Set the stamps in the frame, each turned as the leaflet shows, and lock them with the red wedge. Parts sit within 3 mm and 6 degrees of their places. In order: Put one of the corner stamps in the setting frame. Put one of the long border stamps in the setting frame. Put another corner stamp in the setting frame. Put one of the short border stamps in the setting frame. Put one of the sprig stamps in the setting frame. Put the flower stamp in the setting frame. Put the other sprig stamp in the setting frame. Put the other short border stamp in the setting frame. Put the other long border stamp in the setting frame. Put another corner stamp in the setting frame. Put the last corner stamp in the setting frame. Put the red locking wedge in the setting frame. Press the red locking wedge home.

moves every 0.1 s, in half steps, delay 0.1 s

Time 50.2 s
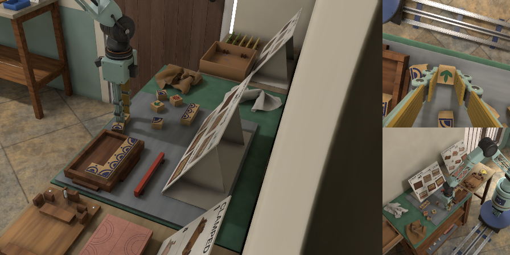C538 R449692513500600500524500597038e390522457

R501446498
R499430493500506500500
R495436472499522502500
R491458444499542502500
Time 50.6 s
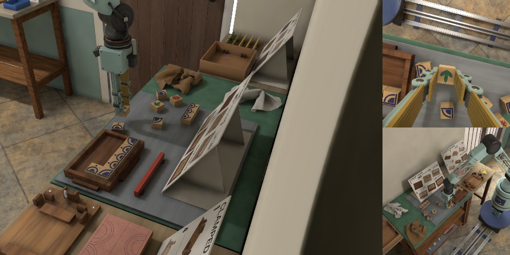C538 R449680512501600500528499596038e386517452

R487484412499566502500
R481494387499584502500
R479500376499592502500
R479498371497596501500
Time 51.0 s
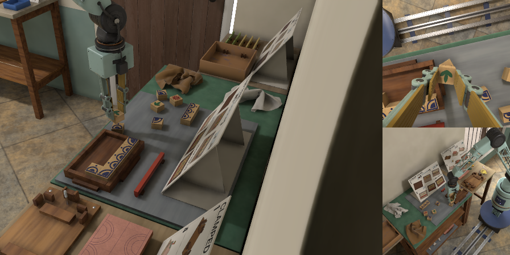C538 R446677492501600502572499569038e382509440

R479500371495596502500
R478500369494600504500
R480502374495594502500
R481502386495586502500
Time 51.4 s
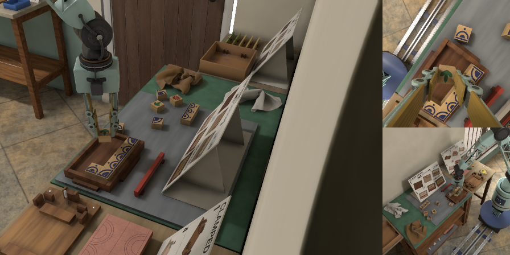C538 R442677465500600502600500504038e378502425

R487502418495562502500
R492502453495534502500
R496502483495514502500
hold
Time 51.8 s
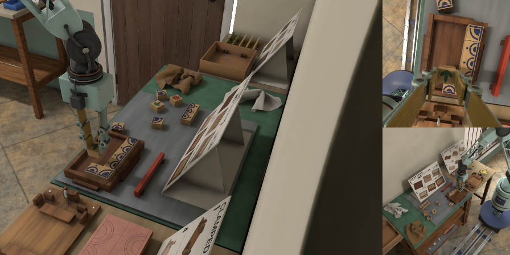C538 R439677449500600502594500466038e376498415

hold
R500500500
hold
hold
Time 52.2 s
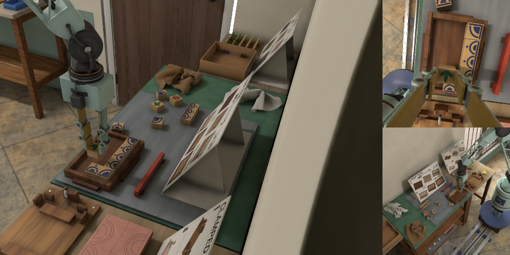C538 R439677449500600500594500465038e377499416

R500514500
R500530500
R502540501
R500536500
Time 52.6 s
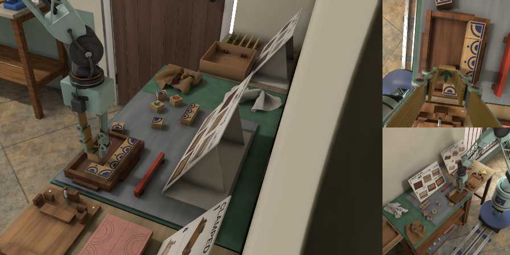C538 R439681449499600500594501465038e379500417

R497530497
R498524495
R499514493
R500510496500500500510
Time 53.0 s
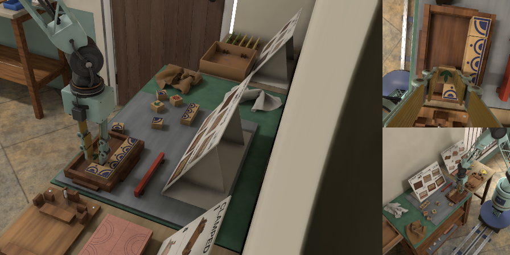C538 R439687449500600500594500465038e383503419

R499504497498500499505
hold
hold
hold
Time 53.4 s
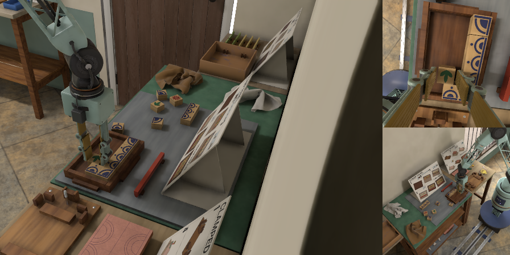C538 R439688448500600500594500465045e384503420

hold
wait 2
R500488500
R501476503
R508466517500496500500
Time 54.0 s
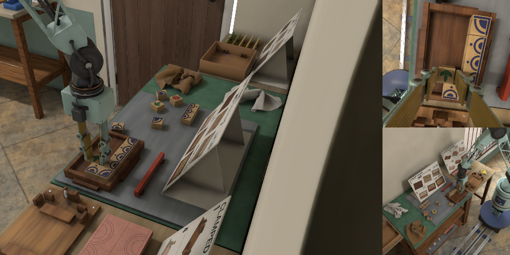C538 R439687448500600500594500465043e383503420

R522466535500490500500
R539476567500482500500
R556492593500474500508
R566502611500470500500
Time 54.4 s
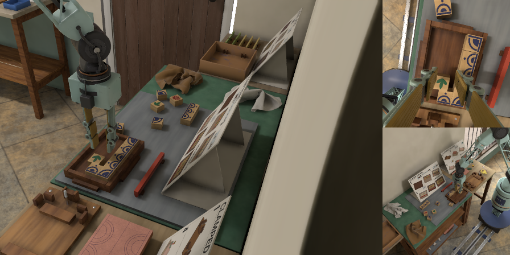C538 R445680458500600500597499475043e381502421

R568502616502468501500
R569500619503466499500
R571504619503466499500
R571504619505468498500
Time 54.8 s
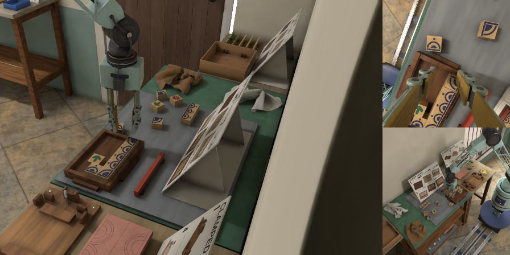C538 R459680482499600498600501498051e390511435

R572504617505468498500
R570502617505468498500
R571502619505466498500
R571504619504466495500
